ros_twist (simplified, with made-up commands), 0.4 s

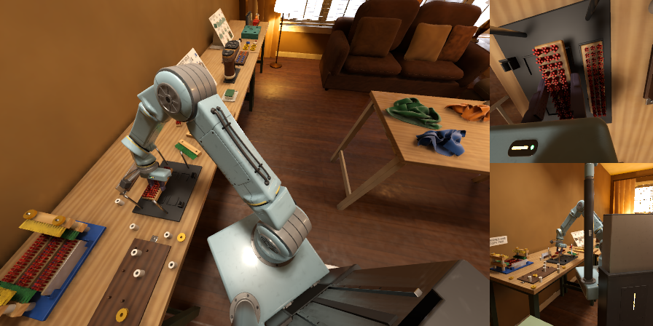R 453 326 875, -26 22 -94, 63 77 0, 33. Camera 4 150 1465, 52 -28 -81, -47 -88 0

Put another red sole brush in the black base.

twist: {linear: {x: 0.014, y: -0.014, z: -0.035}, angular: {x: -0.16, y: 0.06, z: -0.02}}
gripper: {position: 0.024}
